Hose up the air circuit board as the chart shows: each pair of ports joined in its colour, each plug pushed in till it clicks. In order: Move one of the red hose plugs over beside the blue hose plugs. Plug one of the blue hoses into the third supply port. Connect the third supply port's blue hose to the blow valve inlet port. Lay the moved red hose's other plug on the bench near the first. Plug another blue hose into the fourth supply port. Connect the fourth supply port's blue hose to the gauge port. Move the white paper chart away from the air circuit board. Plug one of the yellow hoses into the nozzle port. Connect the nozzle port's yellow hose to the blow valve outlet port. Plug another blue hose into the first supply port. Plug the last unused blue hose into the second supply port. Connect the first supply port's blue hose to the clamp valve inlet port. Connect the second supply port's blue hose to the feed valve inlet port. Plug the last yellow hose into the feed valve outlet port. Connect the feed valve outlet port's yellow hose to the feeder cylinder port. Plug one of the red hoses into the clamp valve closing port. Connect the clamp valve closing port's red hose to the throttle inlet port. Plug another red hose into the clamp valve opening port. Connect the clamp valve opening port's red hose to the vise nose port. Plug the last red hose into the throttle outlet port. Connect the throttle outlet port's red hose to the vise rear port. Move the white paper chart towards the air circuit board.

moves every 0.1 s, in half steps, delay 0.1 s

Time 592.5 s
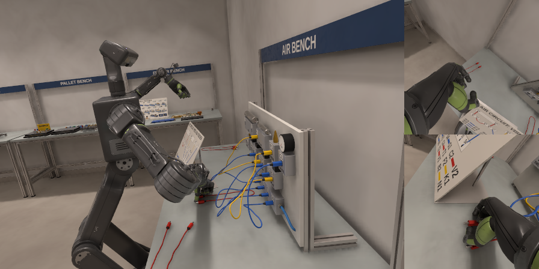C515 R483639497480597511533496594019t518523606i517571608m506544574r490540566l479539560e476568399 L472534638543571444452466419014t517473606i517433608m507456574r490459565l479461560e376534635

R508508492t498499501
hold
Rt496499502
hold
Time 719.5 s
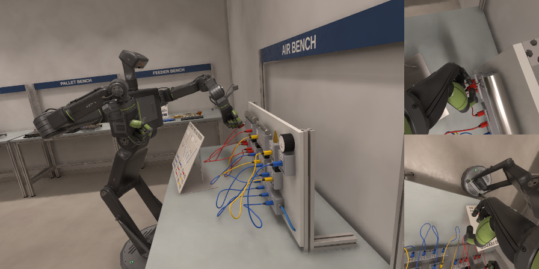C515 R441558476573568497439567541015t517526607i517568608m506544574r490540566l479539560e355532469 L545573554552570452501443418002t518466605i519443609m506456566r490457558l478459553e503517628

L501490508t500497499i501506497m500499498r500500499l500500499
L501490510t500497498r500500498
L503490510t500496497i501507496m500499498l500499498
L503490510t500495497r500499498
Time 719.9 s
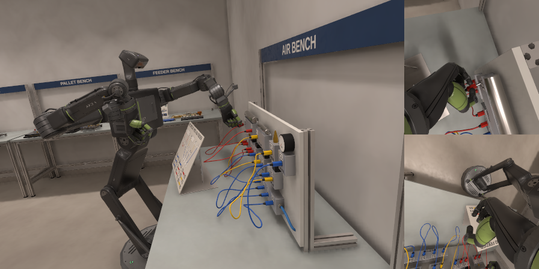C515 R442558475573568497439567541015t517526607i517568608m506544574r490540566l479539560e355532469 L544572555552570452501443418002t517466606i518443609m506455564r490458557l478459552e503516629

L503492510i502508496
hold
hold
hold
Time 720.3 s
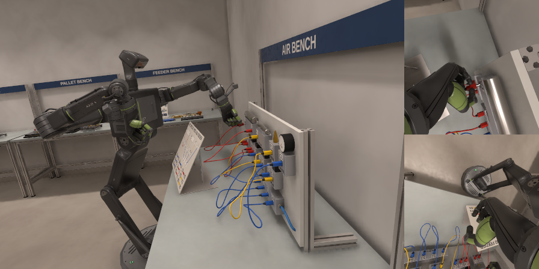C515 R442558476573568497439567541015t517526607i517568608m506544574r490540566l479539560e355532469 L545572556552570452501443418002t517466606i519443609m506455563r490457556l478458551e503516629

hold
hold
hold
hold
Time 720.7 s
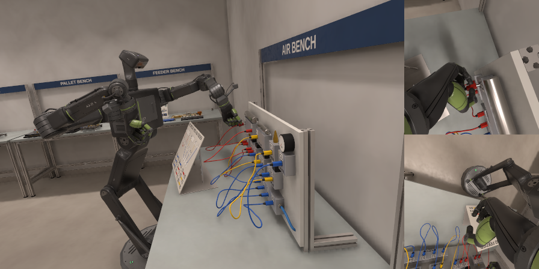C515 R442558476573568497439567541015t517526607i517568608m506544574r490540566l479539560e355532469 L545572556552570452501443418002t517466606i519443609m506455563r490457556l478458551e503516629

hold
hold
Lt502495497
hold
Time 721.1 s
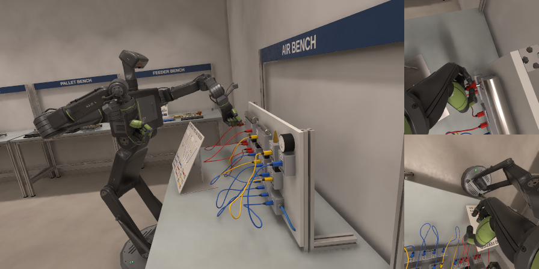C515 R442558476573568497439567541015t517526607i517568608m506544574r490540566l479539560e355532469 L545572556552570452501443418002t517466606i519443609m506455563r490457556l478458551e503516629

hold
hold
L500494504
L502492504t503490494i502513492m500501501r500501501l501501501
